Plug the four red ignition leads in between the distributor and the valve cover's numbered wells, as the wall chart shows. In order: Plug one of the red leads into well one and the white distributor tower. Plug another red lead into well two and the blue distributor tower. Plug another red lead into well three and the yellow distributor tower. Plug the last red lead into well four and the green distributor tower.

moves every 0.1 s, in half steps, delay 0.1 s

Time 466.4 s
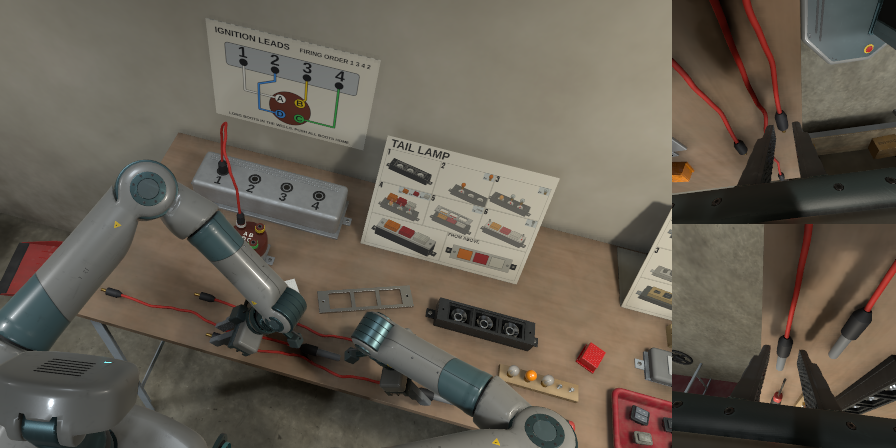C554 R577800349556582486524500597041e597719303 L458799379444582514476500403026e432698402

R497512497
hold
hold
hold
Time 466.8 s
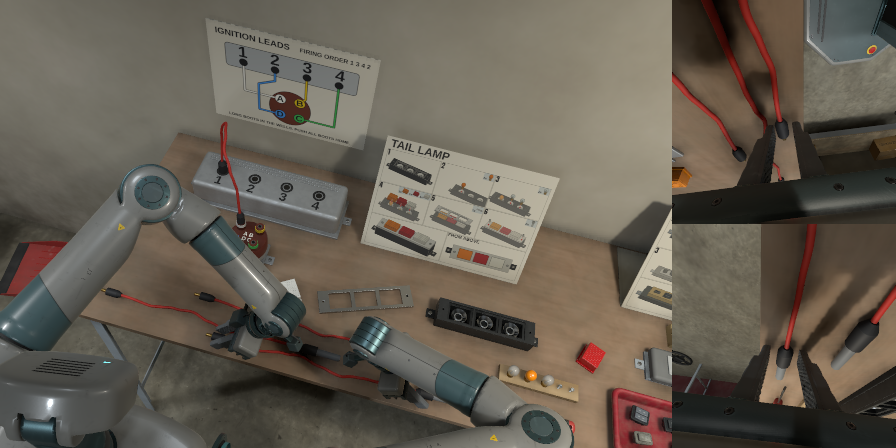C554 R577802349556582486524500597041e597720303 L457801379444581515476501403026e432699402

R500498500500500500460 L497506497499500498474
R499498498
L497506497
hold
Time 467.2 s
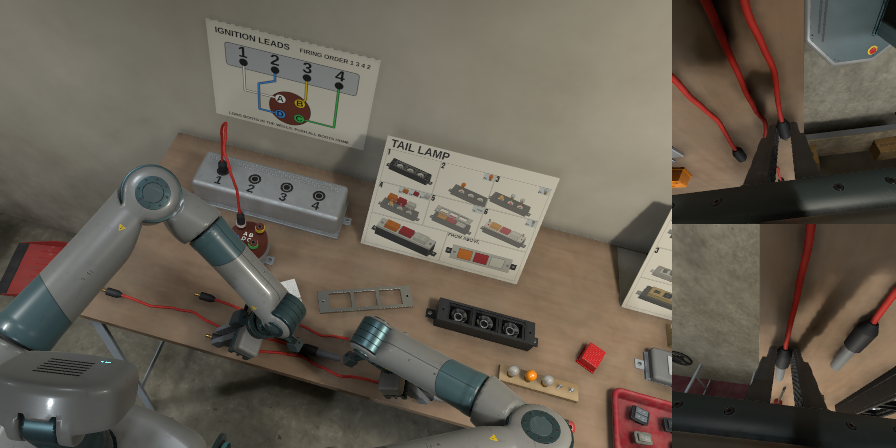C554 R577802349556582486524500597021e597720303 L458801379444581515476501403017e432699402

hold
hold
R497486500 L497492497
R496472501 L499478498
R493448504501500502500 L500452500
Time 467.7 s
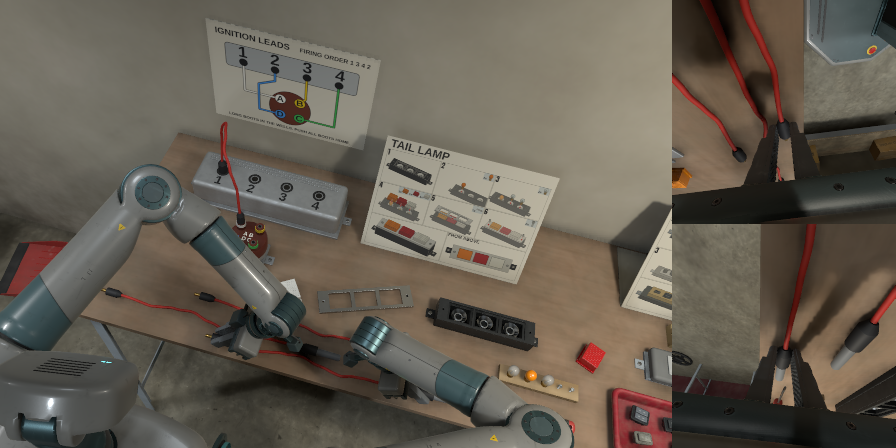C554 R577801349556582486524500597021e597719303 L458801379444582514476501403017e432699402

R486430512503502503500 L500428506499500496500
R474418528505502512500 L496416517499498490500
R460418551507504518500e495456515 L492416531498498483500
R444428578511504528500e489454530 L490430549498496473500
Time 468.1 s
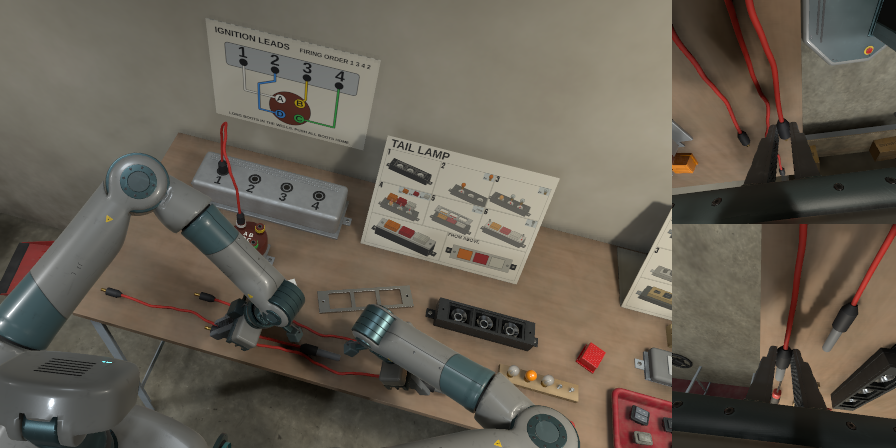C554 R573789353551585488525499597021e597715302 L458789381448584514476501403017e425690403

R429440601515506535500e486456544 L487446561497496466500
R420450615517506541500e485464547 L485458571496494461500
R415454622518506545500 L485464574494494460500
R415456622519506547500 L486464576494494460500
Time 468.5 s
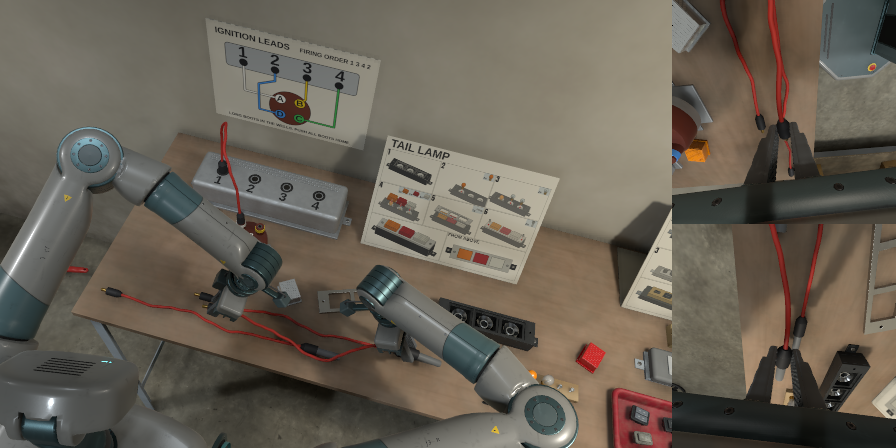C554 R562781370532594493529497596021e594708310 L456781392466593510480503402017e405684409

R413456623521506545500 L486464576496496459500
R413456623521506545500 L486462576494496457500
R413454623521506545500e481490551 L485462574496496456500e357510518
R411456623521506545500e479494555 L487466567494494457500
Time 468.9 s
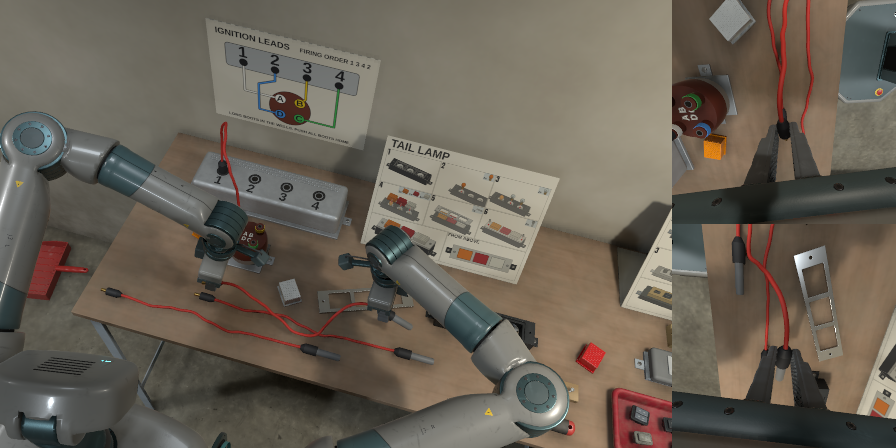C554 R548774390507600503533495594021e591706319 L454775404488599507483505402017e381684413

R408458623521506545500e478496557 L490470559494494457500
R405464620520506544500 L497476545496494459500
R402470619518508542500 L502480536496496459500
R400474619520506541500 L506486522496496459500
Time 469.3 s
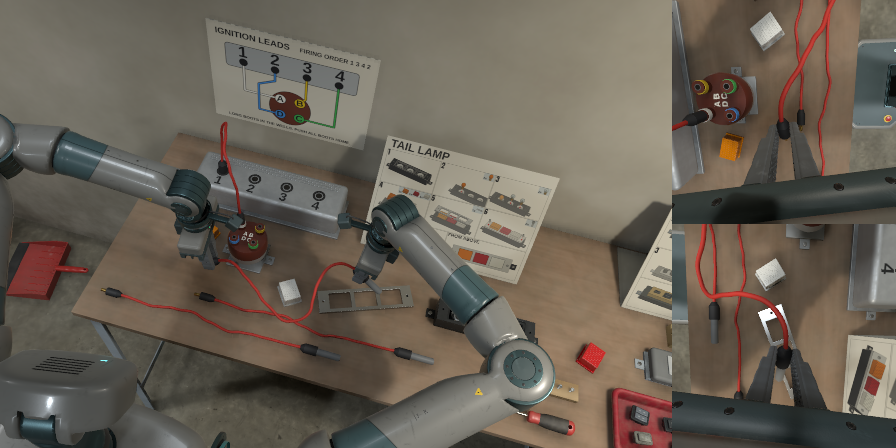C554 R533768410483598513538495592021e587705328 L453771413512599504487506401017e361689414

R398476618519506540500 L509488516496496459500
R397478616519506540500 L509490511494494457500
R397478616517506541500e464530571 L509490511493494458500
R397478616517508541500 L509488511493496458500
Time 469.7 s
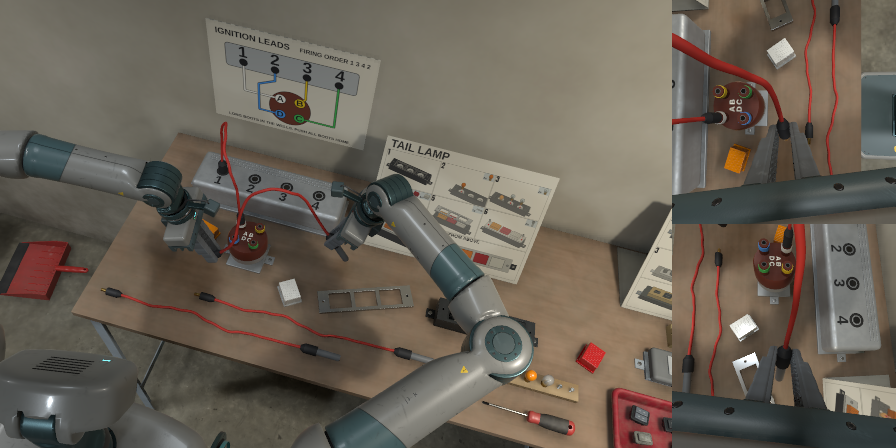C554 R516764430462590522542495591021e582709340 L455769416534594502492506401017e347696414

R397476616519508540500 L509488511494496460500
R398476615519508540500 L508488509496496459500
R398476615519506540500 L509486511496496459500e432558485
R401478615519506540500 L507486515496496459500e435558483
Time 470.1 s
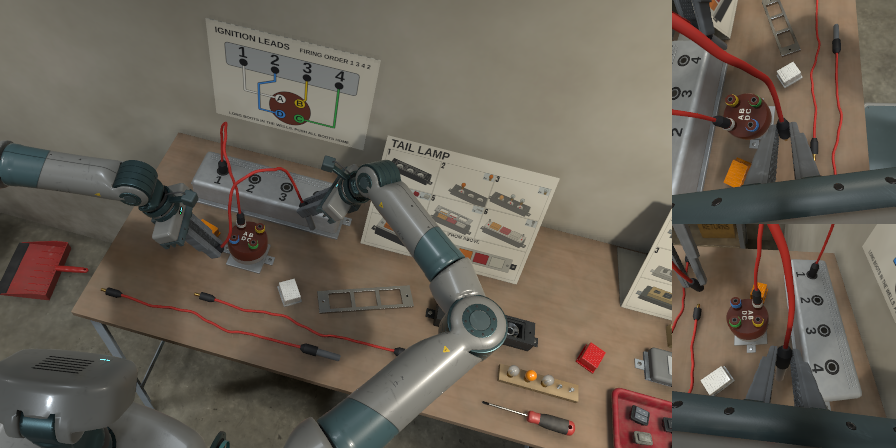C554 R500760449444577531546497589021e575715351 L456768418555584501495504400017e335706412

R403482617516506537500 L511484522493496458500e440558483
R405488617515506532500 L510482536494496460500e450564485
R407494615512506526500 L512480548494494460500e460566487
R415506606511504519500 L513486558495494464500e468566491
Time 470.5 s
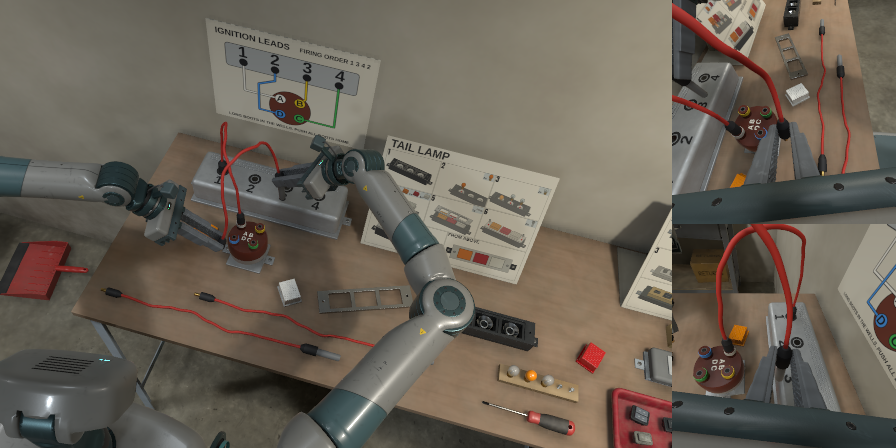C554 R484757468431562538549500587021e563723364 L458765423572569500498502400017e326715409

R424516593508504512500 L516492558497496469500e483560496
R440524571505502509500 L518504548497496476500
R454528551 L519512534498498483500
R471526528 L517516517
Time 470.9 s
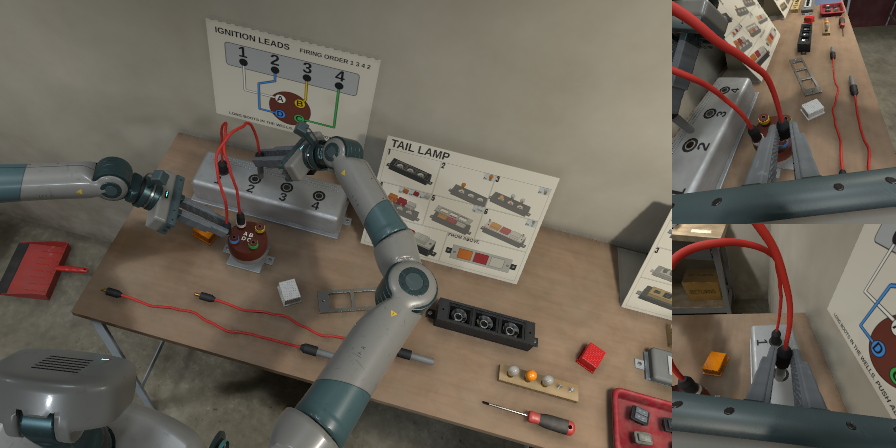C554 R473761482428556541550501587021e550729374 L460765432582558500500500400017e324723408

R482520513 L515512505
hold
hold
R500500497
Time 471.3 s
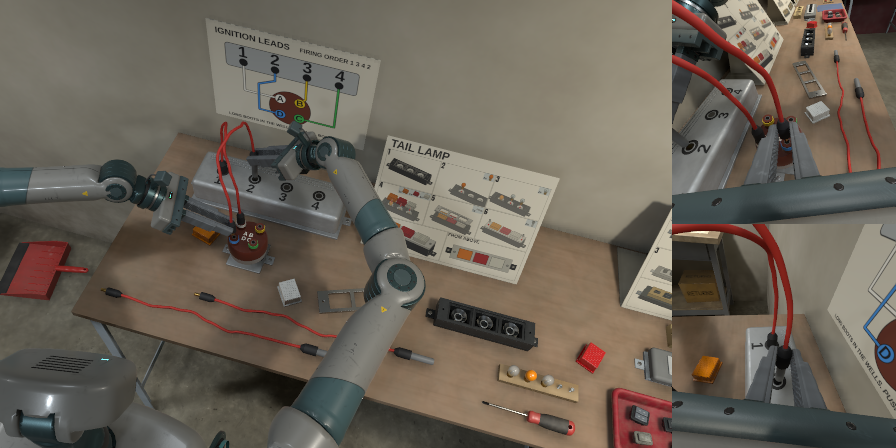C554 R470763484428556541550500587021e548730376 L462767433583556500500500400017e325725409

L500500497
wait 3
L502498496
R503498495 L505498496
hold
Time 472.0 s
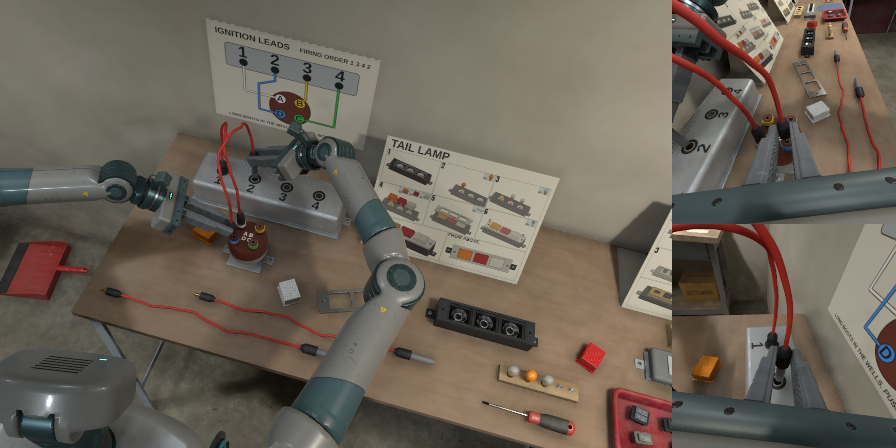C554 R470763484428556541550500587021e548730376 L462767433583556500500500400017e325725409

R503498495
hold
hold
R499500496 L500500497
R499502496 L500504497
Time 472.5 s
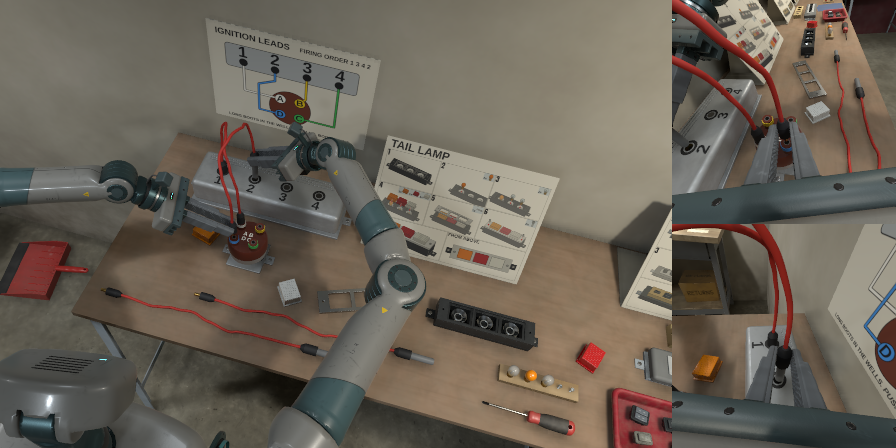C554 R471763484428556541550500587021e548731375 L463767433583556500500500400017e325725409

R498508494 L500510497
R498512494 L500512497
R499514496 L500514497
R500514497 L500514497
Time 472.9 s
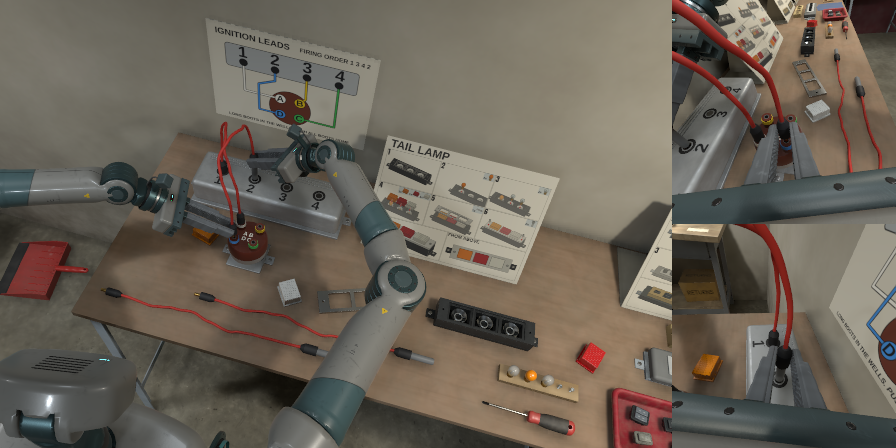C554 R470766483428556541550500587021e548732375 L463769433583556500500500400017e325726409

R500510497 L500512497
R500506497 L500508497
L500506497
R500500497
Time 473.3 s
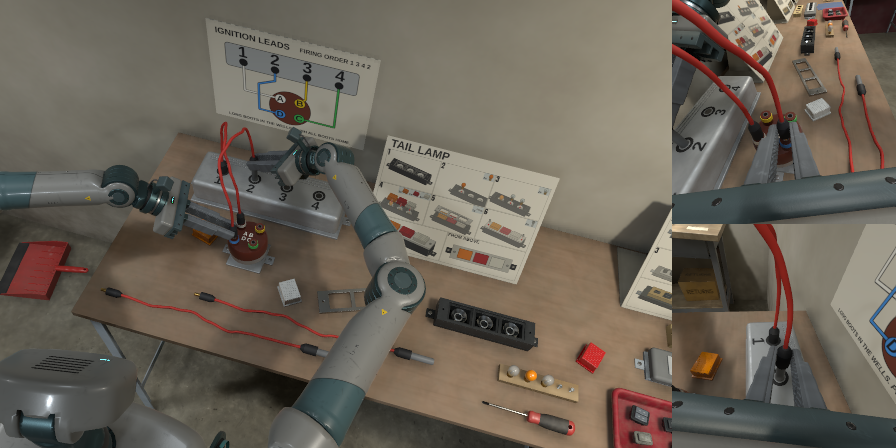C554 R470767483428556541550500587021e548733375 L463771433583556500500500400017e325728409

hold
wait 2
R500506497 L500504497
R500516497 L500508497
R500532497 L500512497
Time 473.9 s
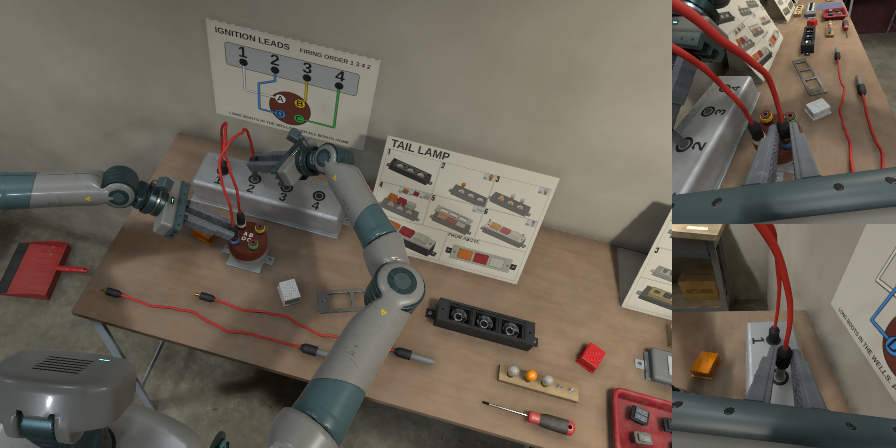C554 R470768483428556541550500587021e548733375 L463771433583555500500500400017e325728409

R500542497 L500518497
R500550497 L500520497
R500554497 L500522497
R500558497 L500526497
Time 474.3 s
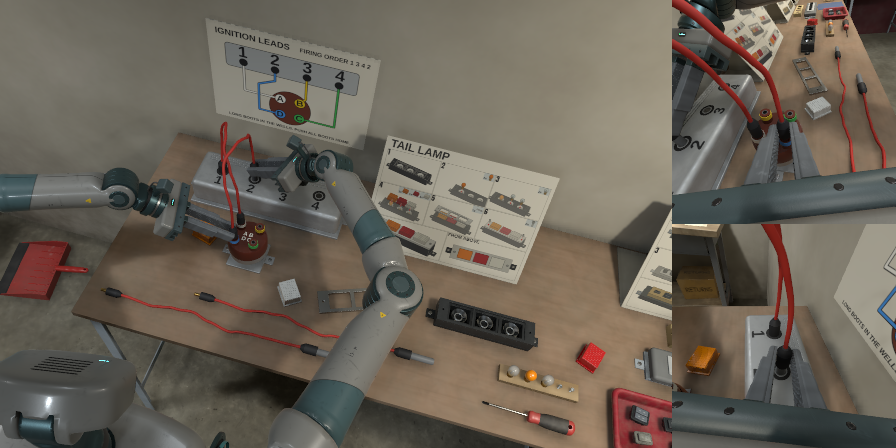C554 R470774483428555542550500587021e548737375 L463773433584555501500500400017e325729409

R500568497 L500532497
R499564498 L502538499
R500554497 L502534499
R500538497
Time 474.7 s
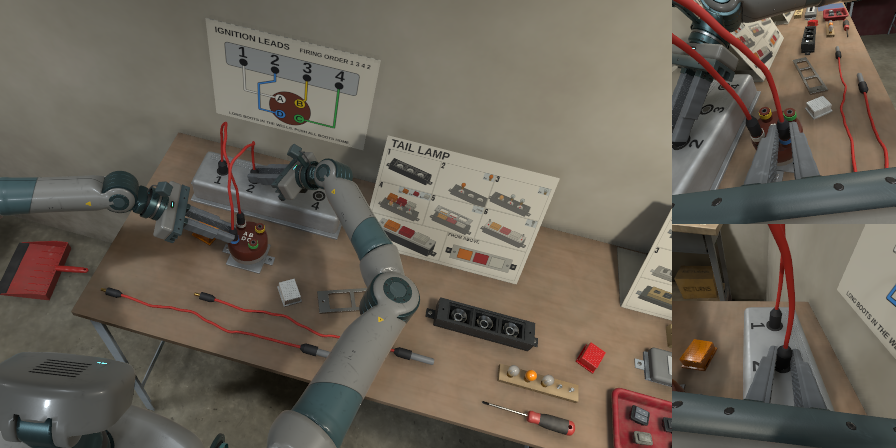C554 R470779483427554542550499587021e547742375 L463774433584554501500501400017e325731409

R500532497496500495500 L500532497
R500520497 L500520497
R500508497 L500508497
R500500497 L500500497
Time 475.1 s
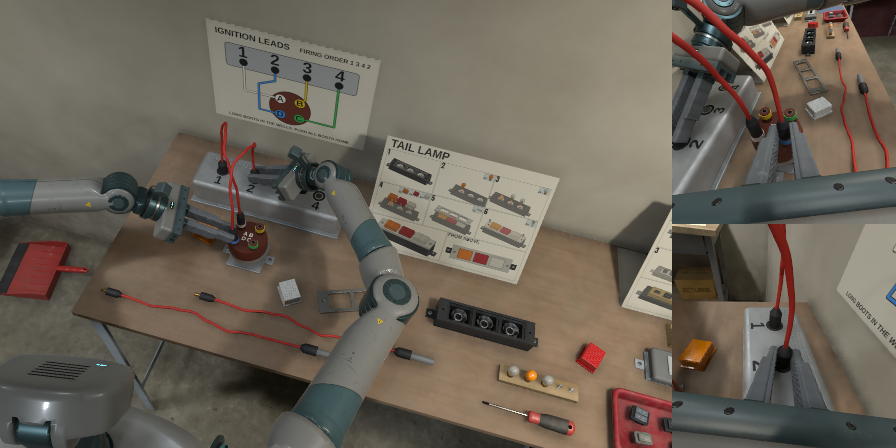C554 R470779483427554543550499586021e547742375 L463774433584554501501501400017e325731409

R500494497 L500494497
R500492497 L500492497
hold
hold
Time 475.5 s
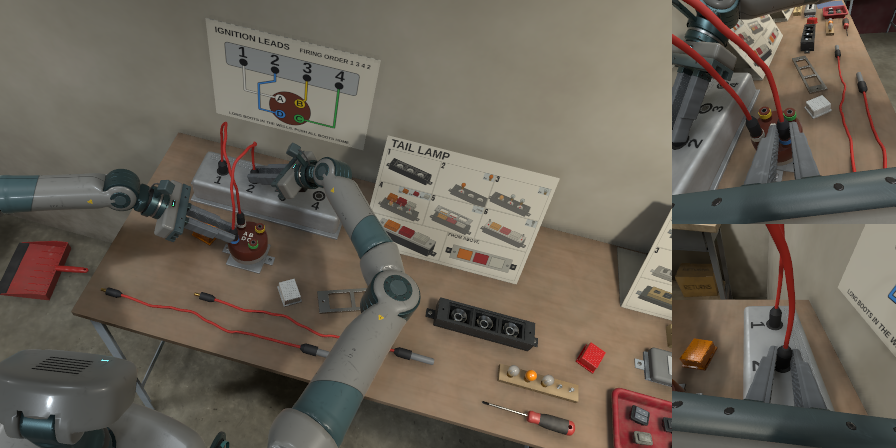C554 R470779484428556541550500587021e547740375 L463774433583556500500499400017e325730409

R500492494500500500510 L499492496501500502510
L499492496502500499507
hold
R500500497 L500500497500500500500
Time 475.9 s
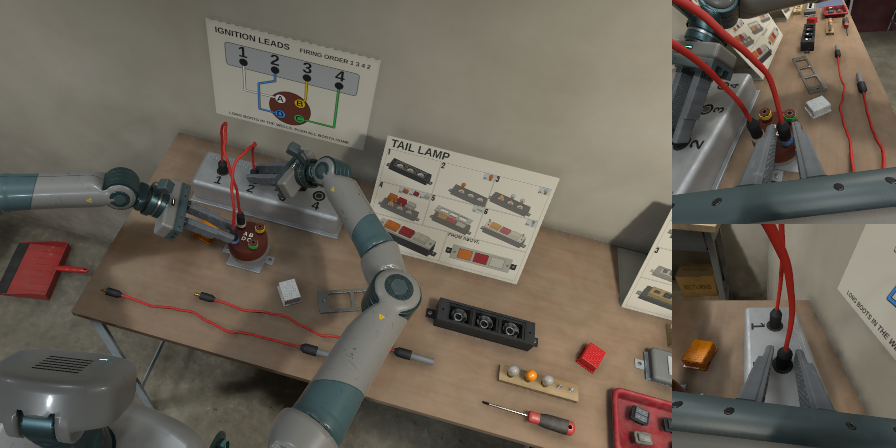C554 R470778483428556541550500587031e548740375 L463773432583556500500500400024e325729409

R502500499 L500500500
R506496495 L494496500
R514490488e507494496 L486492496
R526482478500500497500e521484490 L469486495501500502500
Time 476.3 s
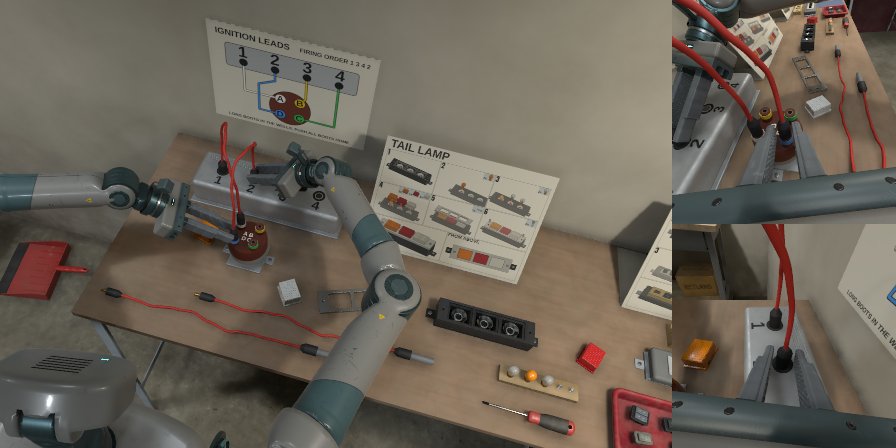C554 R471778483428556541550500587031e548739374 L462773433583556500500500400024e324729409

R536478468499500496500e531476484 L455482491502500506500
R544474456497498487500 L441486487502502514500
R548476445491498481500 L433492481503502521500
R546478434488496471500 L430502474503504531500
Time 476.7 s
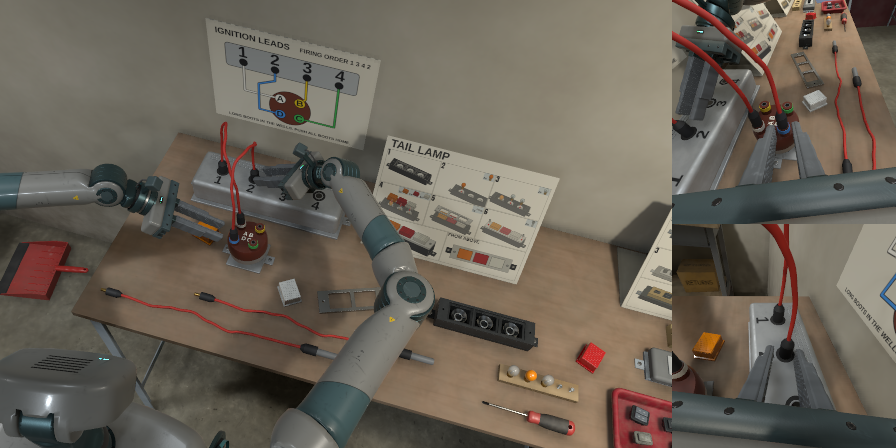C554 R477775477431561540550499587031e555733370 L453770431579561500500501400024e319725406

R543484425484494463500 L427512468504506539500e489448491
R540486421483492459500 L426518464505506546500
R538486419480492456510 L425522462507506547513
R536490413480494456500 L423522461508506549500
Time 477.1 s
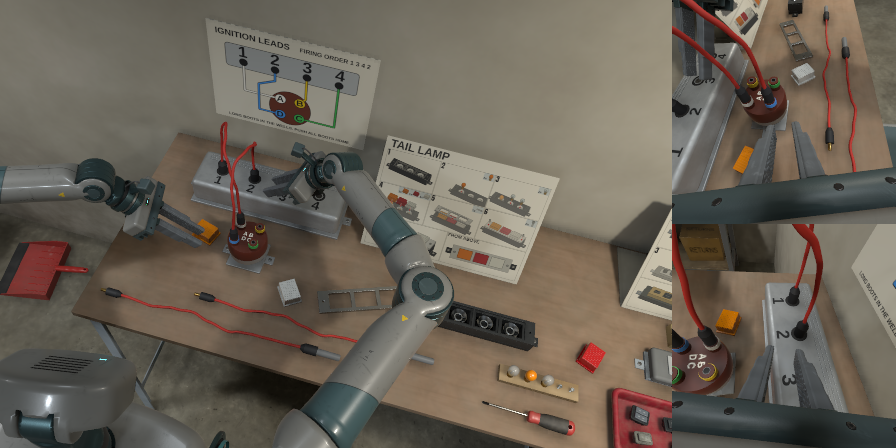C554 R484773465445577532546496589041e560720367 L441773426564577500496503400036e316717404

R533490407482494455500 L421522460508506549500
R533494397482494455500 L416522459506506550500
R530498389481494453500 L415520457505506549500
R528502380479492455500 L414520456505506549500e514454501
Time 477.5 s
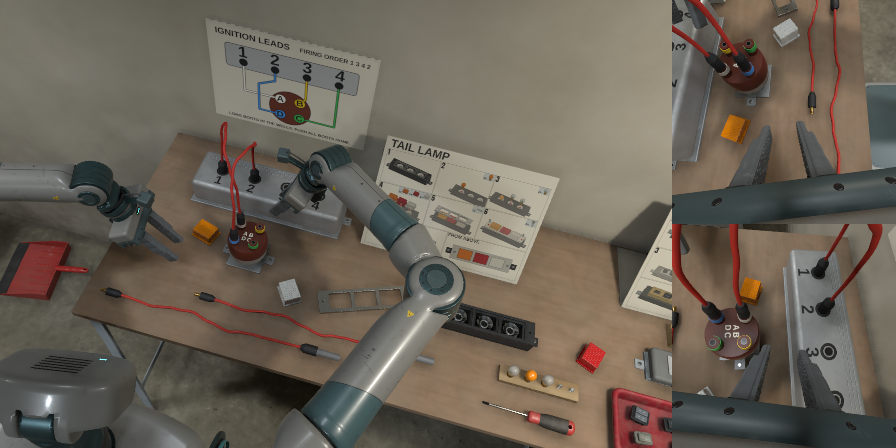C554 R490772450465591523542494590041e561707364 L428777420541591502492506400037e317710403

R526504377479492455500 L414520459505506549500
R529508374479492455500e489436488 L419518459505506549500
R530512373479494455500 L427516465506506550500
R532516372479494455500 L438512472506506550500
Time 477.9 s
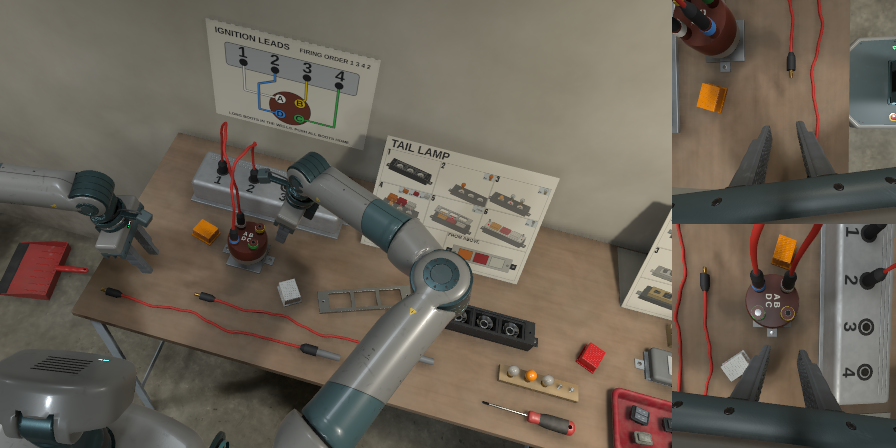C554 R494773430489599512537493593041e561696361 L415780413516599504487506401037e320703403

R533520370480494456500 L445508476506506550500
R536522371480492456500 L450506480505506549500
R536522371480492456500e474464507 L453504480505506549500
R536522371479492455500e466466513 L456502480508506549500
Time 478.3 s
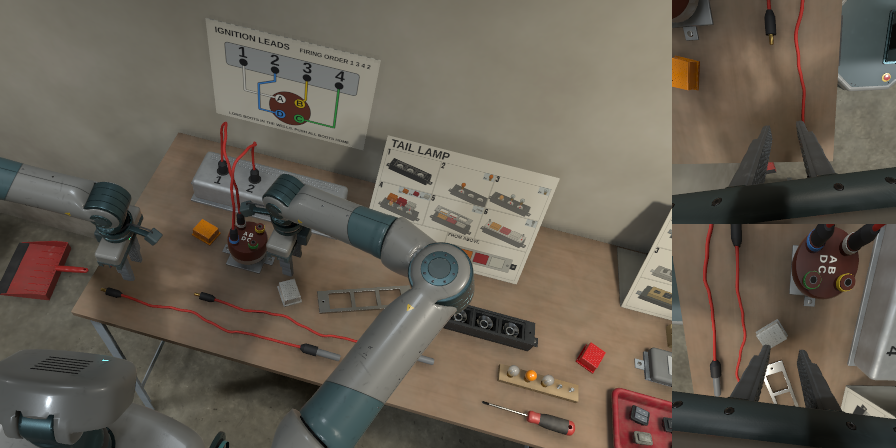C554 R500776409513599502532494595041e559690360 L406782410489599507482505402037e330697408

R534522372479494455500e460468519 L456502480508506549500
R534522372479494455500 L455500481508506549500
R534522375480494456500 L456500483507506547500
R531526383480494459500 L460508484506506543500e589490520
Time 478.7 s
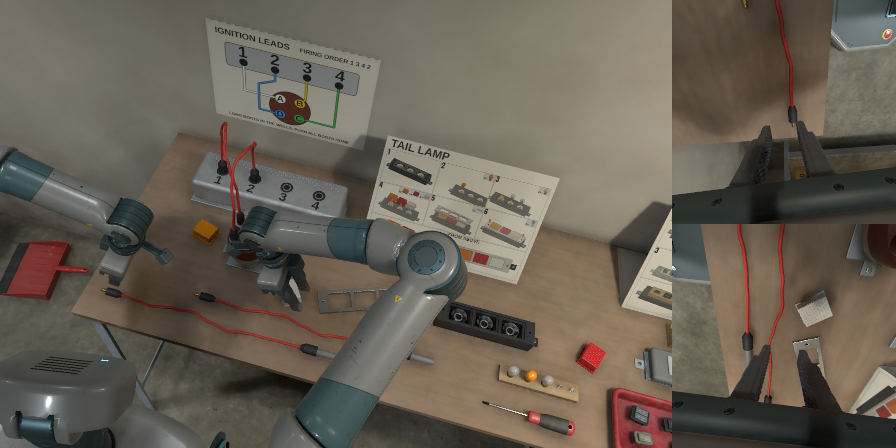C554 R506780389538592493527496596041e552685362 L399782407463592512478503403037e344693412

R527534397484496463500 L466518485504506539500
R521542418486496472500 L474530488503504531500
R514546443490498479500 L482538492503502521500
R507542465 L488538495
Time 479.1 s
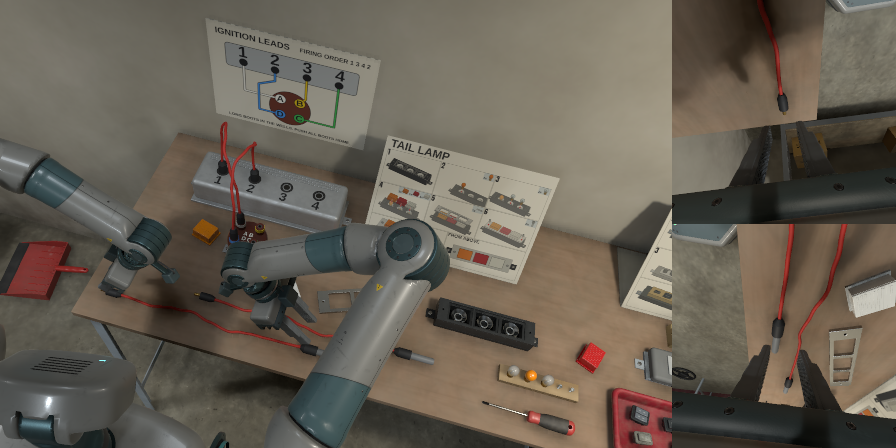C554 R510786375554583488524499597041e546687368 L394786405447583515475501403037e356694415

R503536482 L495532497
L497520497501500502500
R499510496
Re496498501
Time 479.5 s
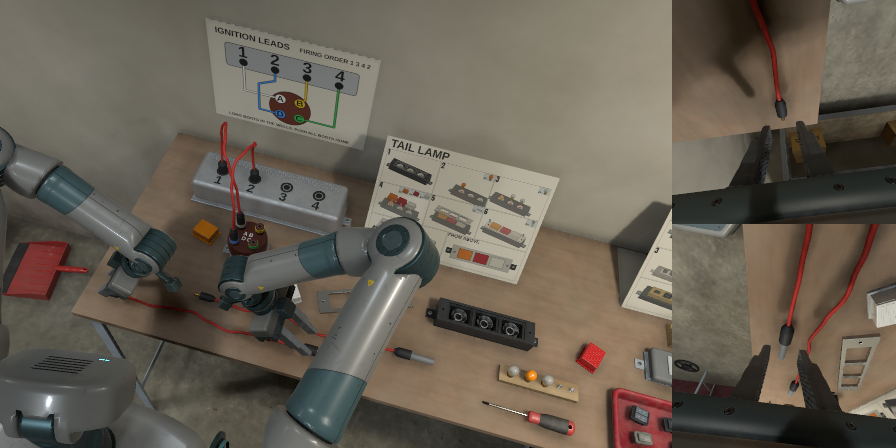C554 R511791373556582486524500597041e544691371 L393791405445582515475501403037e358697416

hold
hold
hold
R502508499 L500508500
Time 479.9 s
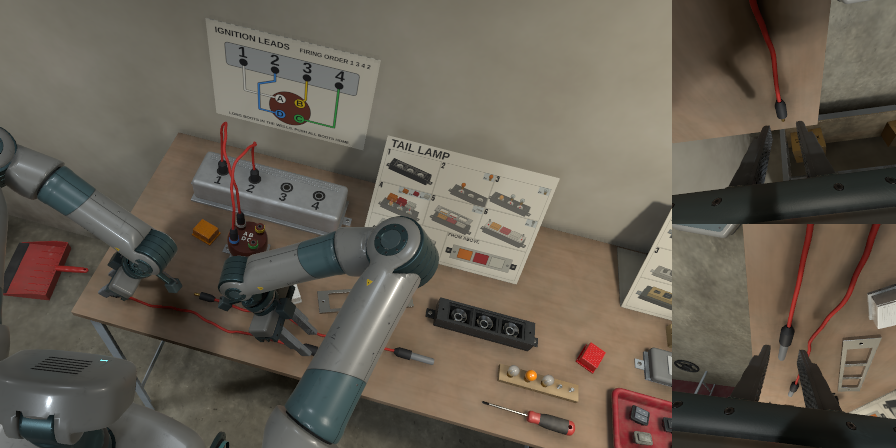C554 R511791373556582486524500597041e543690371 L393791405445582515475501403037e358697416

R503522500 L500522500498502501500
R503538500500502500500 L498540501
R504548502 L498550501
R503548500 L500550500
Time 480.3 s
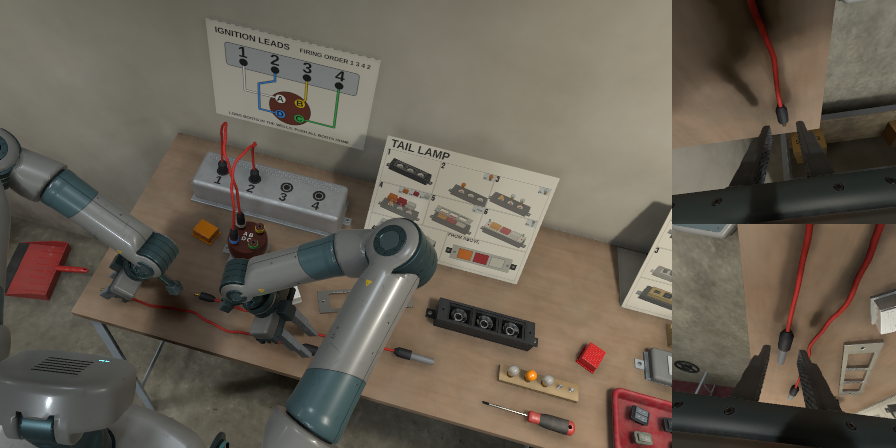C554 R511796373556582486525500597041e543694372 L393796405444582515474500403037e359701418

R502542499 L500542500e508528509
R500528497500500500500 L500526497
L500514497
hold
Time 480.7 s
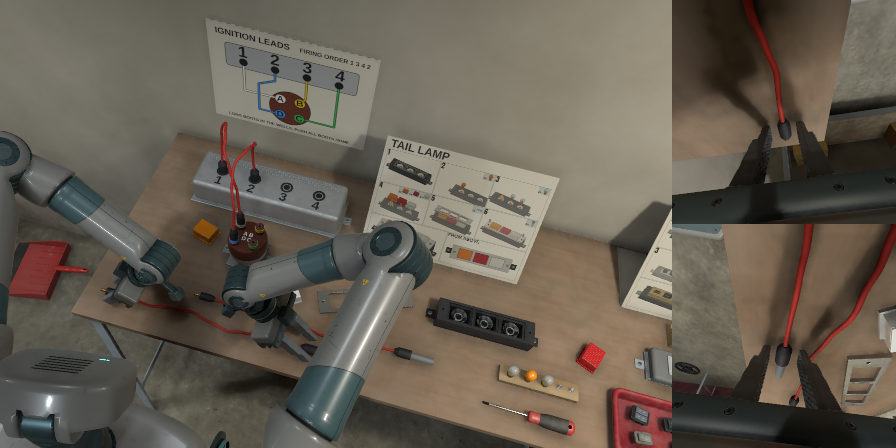C554 R511802373556582485525500597041e543698374 L393802406444582515474500403037e361705419

R499500498
R499500498
R499500498500500500460 L499498498499500498463
hold
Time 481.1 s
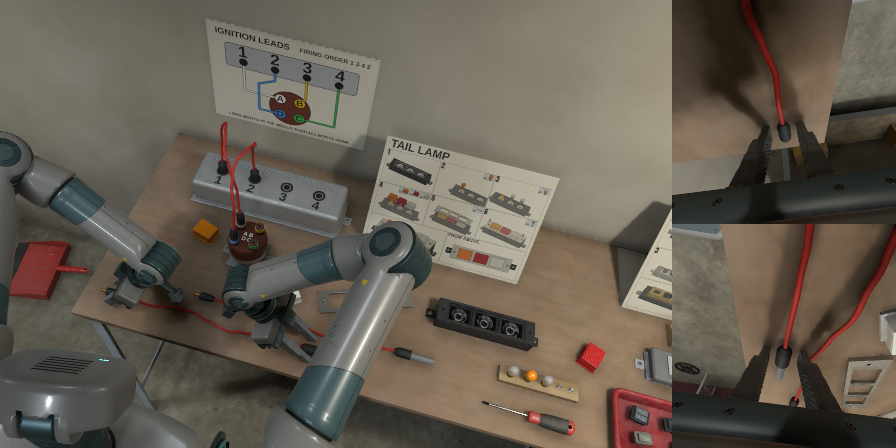C554 R511802373556582485525500597026e543699374 L393802405444582515474500403037e361705419

hold
hold
hold
L502498499
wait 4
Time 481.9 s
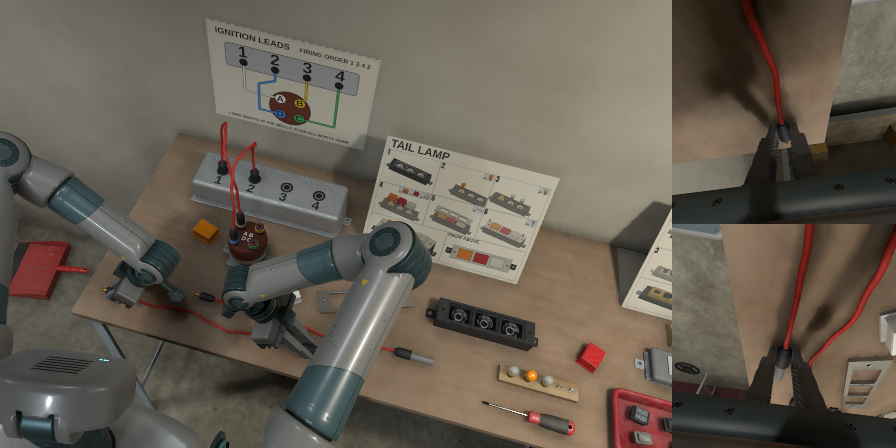C554 R511802373556582485525500597021e543699374 L393802406445582514474499403017e360705419

R500498500
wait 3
R500488497 L500486497
R499472498 L500472497
R498450501501500502500 L505450496502498499500
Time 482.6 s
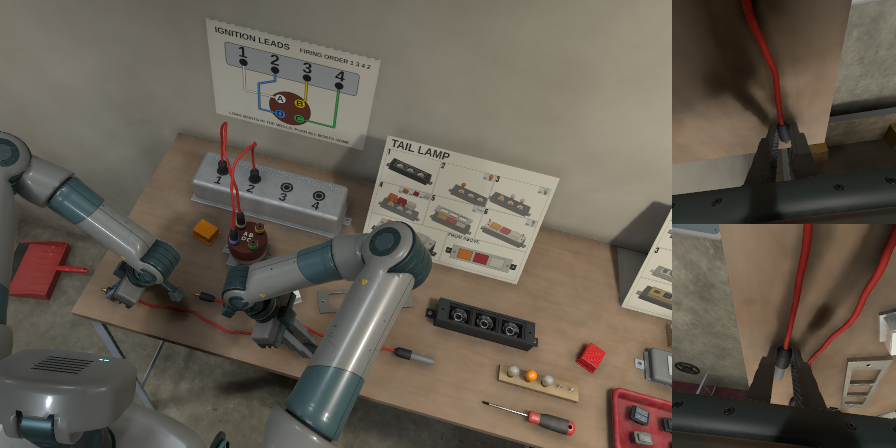C554 R511801373556582485525500597021e543698374 L393801406445582514474499403017e360704418

R495430507502500506500 L509432495503496497500
R496420517505502512500e530442458 L517426496505492490500
R497422530509504519500e546444447 L526428496508488485500
R497434545512504529500 L536446495512482477500
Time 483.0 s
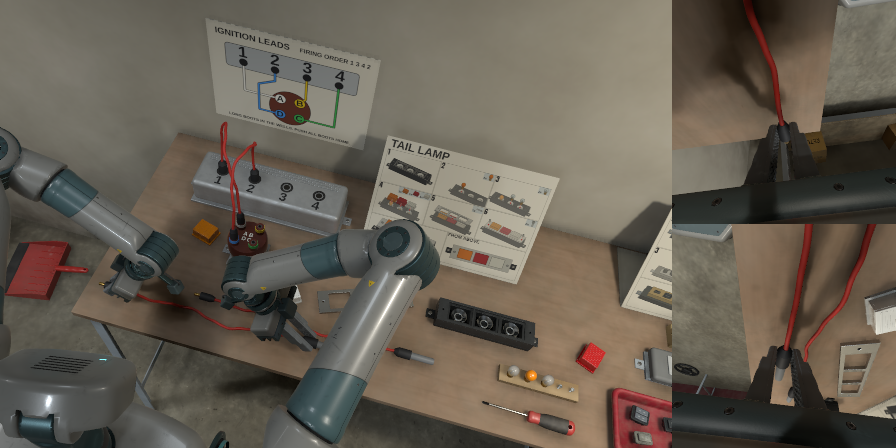C554 R511791375552584487526500597021e547689368 L395791405447584514477502403017e357696416

R497448558515506535500 L544464496516478470500
R500460567517506541500 L550478496518474466500
R498464571518506542500 L554484498519474464500e477486491
R496464572520506544500 L554486498518474463500e477488491
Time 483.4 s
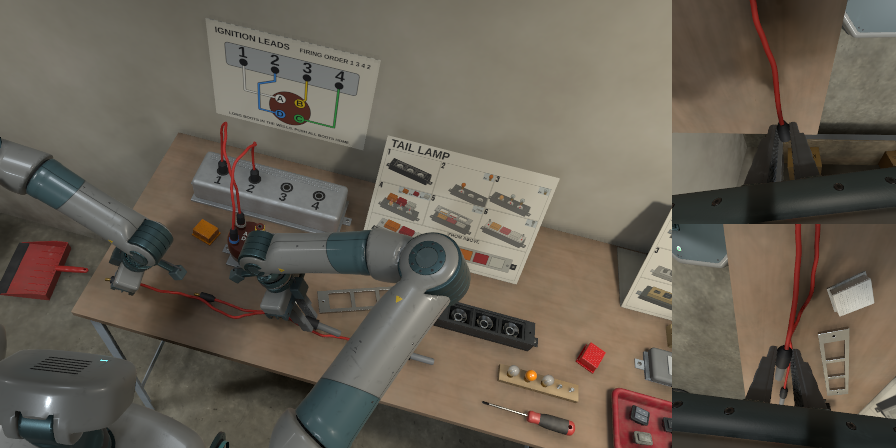C554 R510783385534594492529498596021e560687357 L402785405459590516490514401017e353693414

R495464571520506544500 L554486498520474462500
R495464571521506545500 L552484499520472462500
R496464572521506545500 L552484499520472462500
R496462572521506545500e552530447 L552484499520472462500
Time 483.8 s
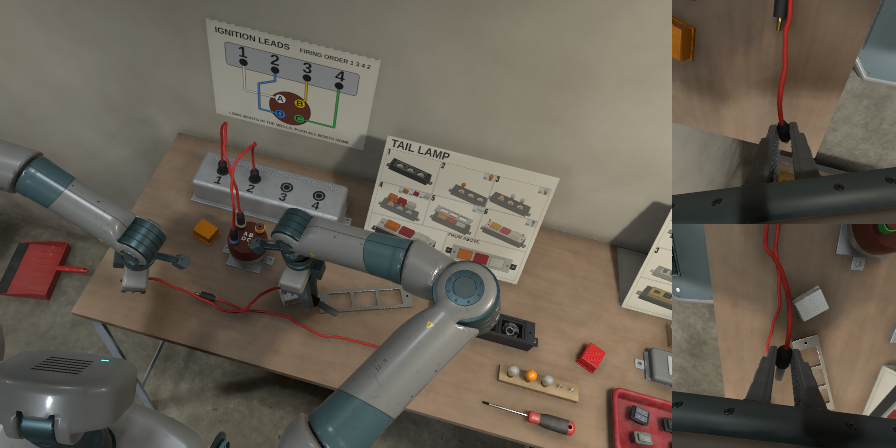C554 R509777397510600501533496594021e572691347 L411783405476594522509525404017e350691413

R496462572520506544500e546534455 L552484499518474463500
R495460573520506544500e538536462 L557482501518474463500
R492462576520506541500 L562478504517474461500
R489466581519506540500 L577476510520474462500
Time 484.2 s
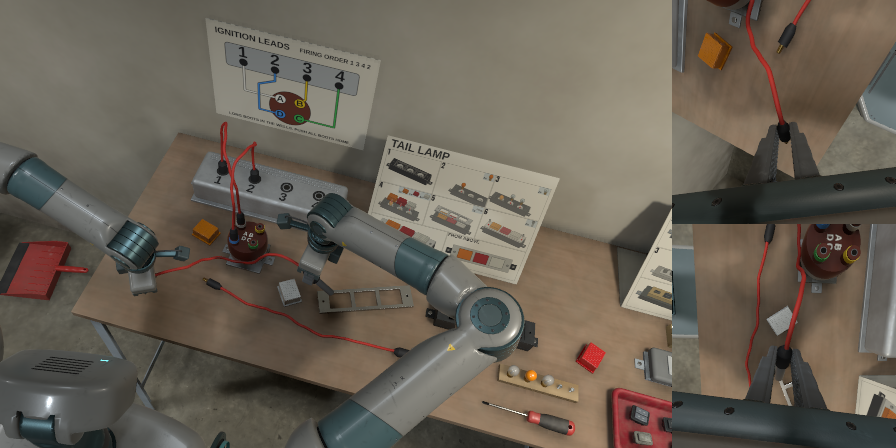C554 R509771409485598512538495592021e578696340 L420781405491595529530531410017e350691413

R486470584517506538500 L588472516520474462500e541498507
R482474590517506538500 L602468523520474462500e556494510
R479476592516506537500 L610464526520474462500
R478478593517504535500 L616462529520472462500
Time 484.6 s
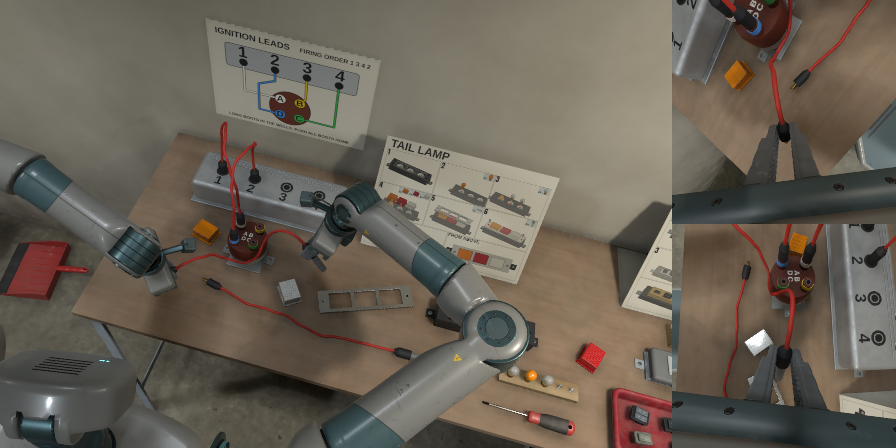C554 R506767423465591521542496591021e580703340 L434776409506592539549532419017e357690414

R476478595516504534500 L617460528520472462500
R476478595516506534500 L617462531520472462500e584506509
R476476595516506534500 L616460529520474462500e589508505
R478476593517506535500 L614460531520474462500e588508503
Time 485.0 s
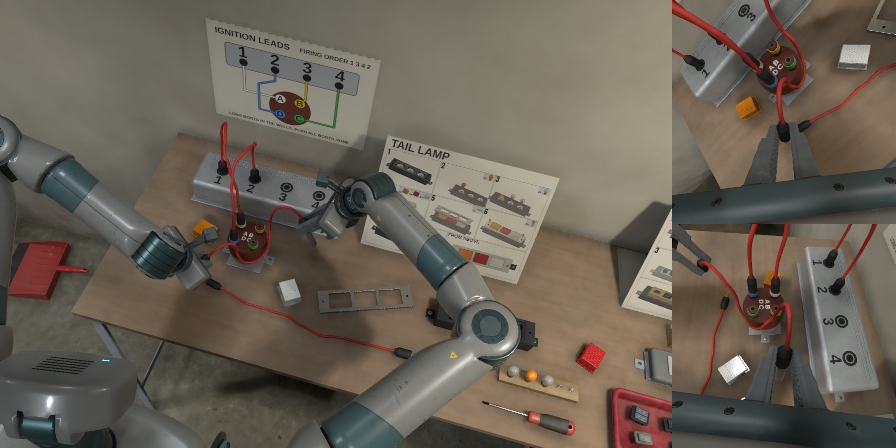C554 R503763439449581529545497589021e578711345 L454770414517584551568528432017e371690416

R478476593516506534500 L608460533521474460500e585514503
R479480595515506532500 L595466542521474460500e569520503
R476482598512504526500 L577472552521474460500
R476486598511504522500 L551480567520474462500
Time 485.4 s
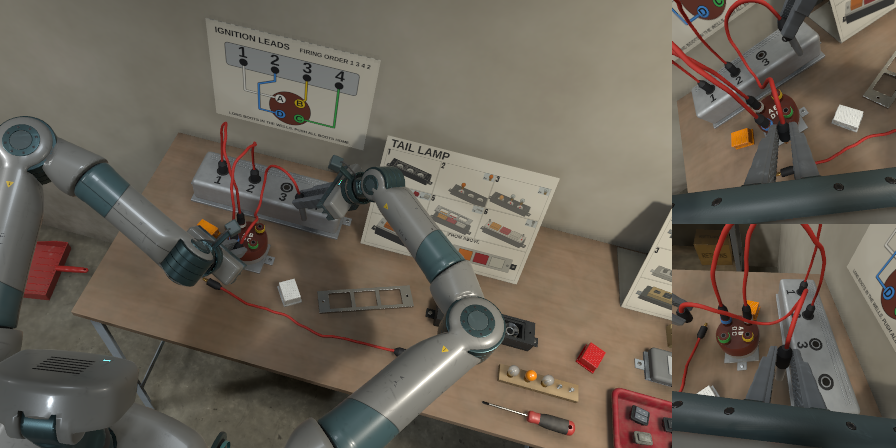C554 R500760454436567536548499588021e574719352 L471764420525574563582519446017e384693416

R472490596510502518500 L530486577521474463500
R473498587507504515500 L514496580518476466500
R472506577505502512500 L507506578518480471500e495546512
R475514559504502507500 L505516564511486480500
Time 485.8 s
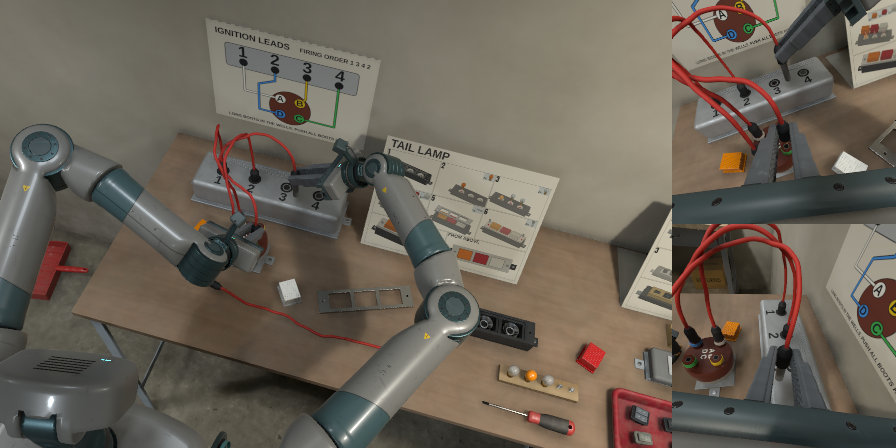C554 R496759470429559540549500587021e565725362 L477763433528561574592506460017e384700418

R476520542504502505500 L505520549508490485500
R481520524 L504520529
R486516512 L502514517
L500508506
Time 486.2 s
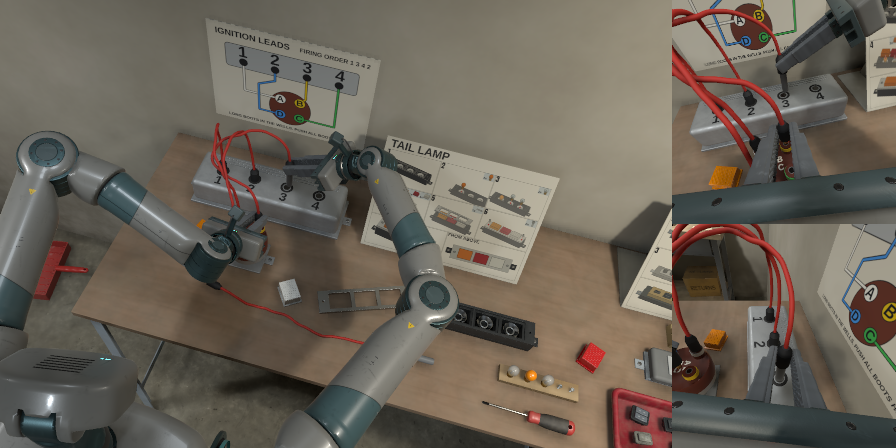C554 R493762477428556541550500587021e561728366 L478766441529555578594500466017e384705419

hold
L499500498
hold
hold
hold
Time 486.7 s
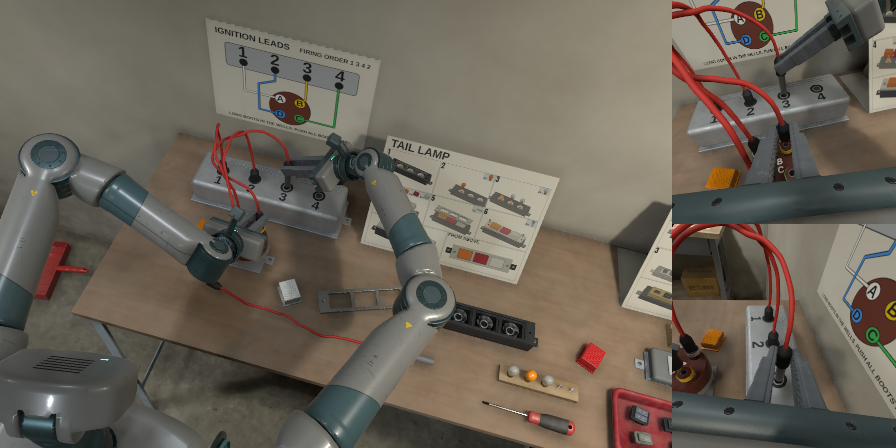C554 R492763478428556542550500587021e560728366 L478767441529555578594500466017e384705420

L499498498501500502500
R496496498 L496496498
hold
hold
R496498498 L497498500
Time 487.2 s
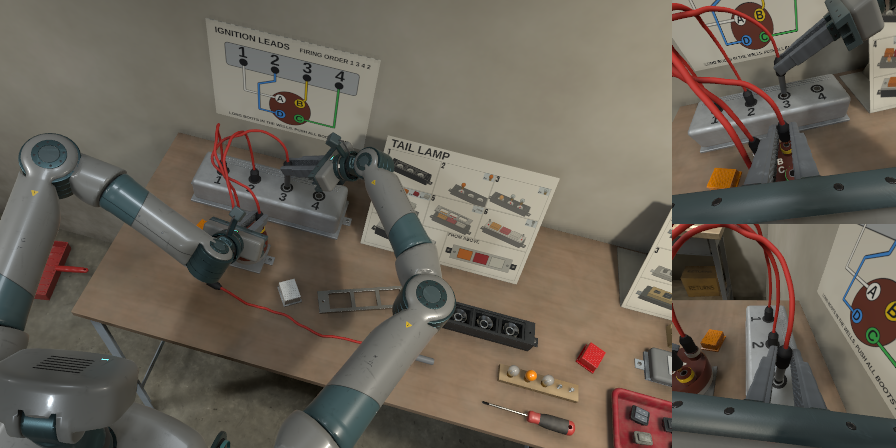C554 R492763478428556542550500587021e560728367 L478767441528555579594501466017e384705420

hold
hold
hold
hold
R497496497
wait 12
R497500497 L499500498
R497504497 L499504498
R499510498 L499508498
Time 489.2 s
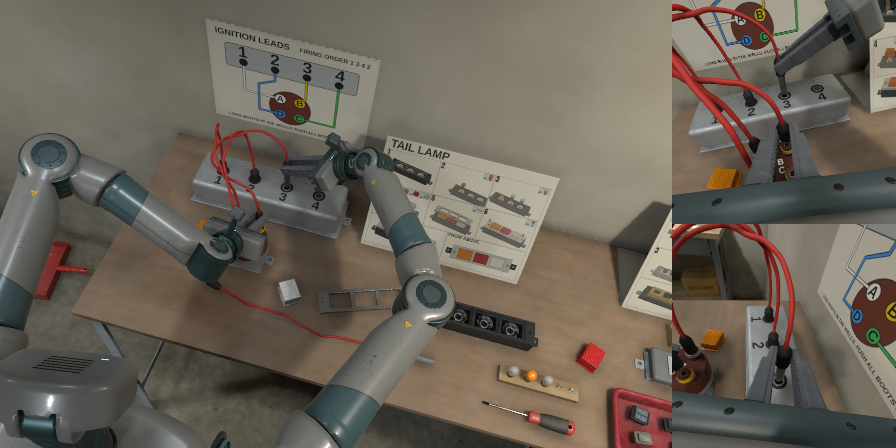C554 R492763478428556542550500587021e560729366 L478767442528555579594501466017e384705420

R499512498 L497512500
R499514498 L497512500
R497512497 L497514500
R497510497 L499510498
